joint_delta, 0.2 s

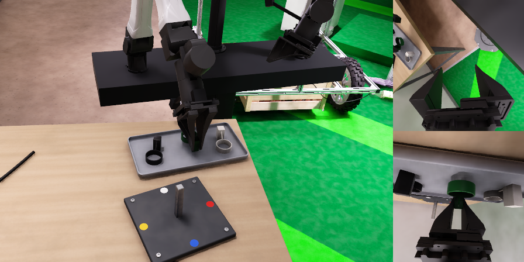R joints 10 14 122 -3 96 4, 502 -240 32, 73 1 -68, -4 100 -2, 17. L joints 32 -5 117 51 71 82, 266 59 121, 5 -42 -91, -73 60 -32, 75. Camera 1146 -479 597, -75 28 -61, 30 95 7

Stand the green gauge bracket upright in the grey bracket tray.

R500516514461502502499
